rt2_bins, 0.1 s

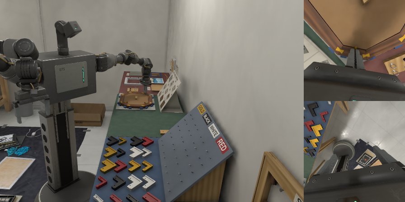R 449 -373 1172, 0 0 -100, 0 -100 0, 110. L -43 861 865, 0 0 -100, -100 1 0, 3. Base. Camera 1447 -756 1643, -61 70 -37, 74 67 5

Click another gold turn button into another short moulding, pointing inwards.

0 128 128 128 128 128 128 0 128 128 127 128 128 128 255 128 128 128
